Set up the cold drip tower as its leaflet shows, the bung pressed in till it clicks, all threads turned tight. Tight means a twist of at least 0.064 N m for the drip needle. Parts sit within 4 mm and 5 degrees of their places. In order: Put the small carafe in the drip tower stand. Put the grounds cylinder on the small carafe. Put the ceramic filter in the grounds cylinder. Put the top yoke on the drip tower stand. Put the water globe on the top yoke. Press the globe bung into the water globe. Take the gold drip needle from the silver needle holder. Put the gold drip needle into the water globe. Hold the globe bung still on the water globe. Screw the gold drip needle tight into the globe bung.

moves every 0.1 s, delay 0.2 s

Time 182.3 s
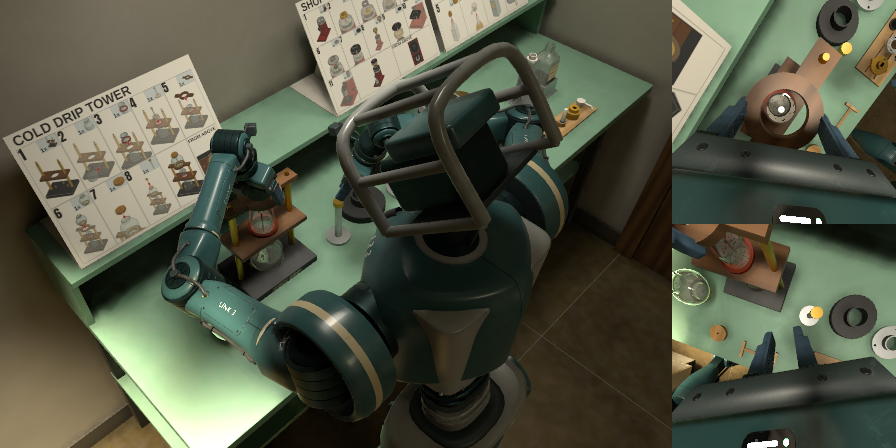C547 R503750511462592510526500597027e597709516 L456747505515593533591500459092e440710414

hold
hold
hold
L499496499
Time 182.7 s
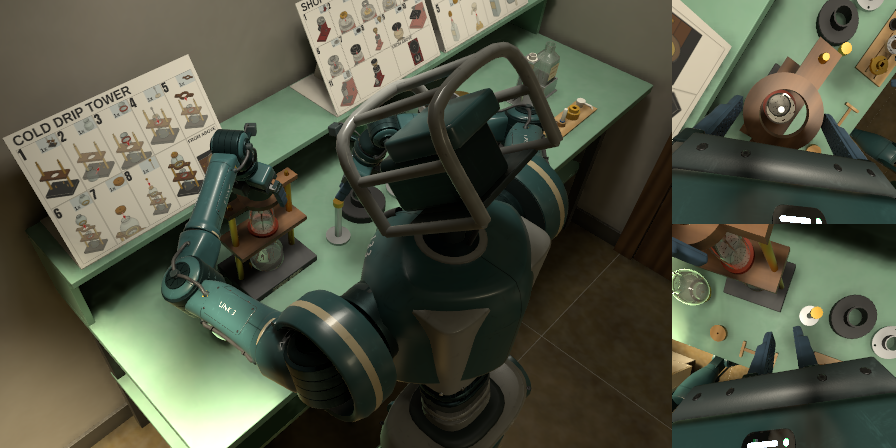C547 R503750511462592510526500597027e597709516 L456747505515593533591500459109e440710414

L498491497
L497485495500500501500
L497483493
L498486495
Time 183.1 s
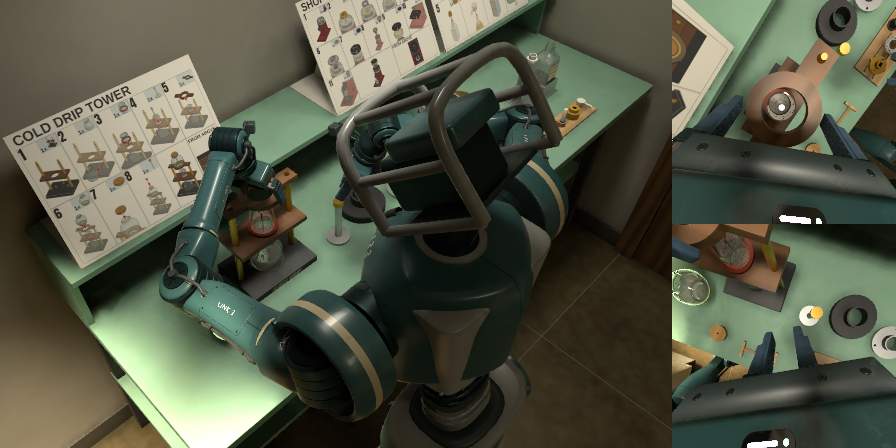C547 R503750511462592510526500597027e597709516 L456744504515593533591500459109e439709413

L499491497
L499495499
L500498499
hold
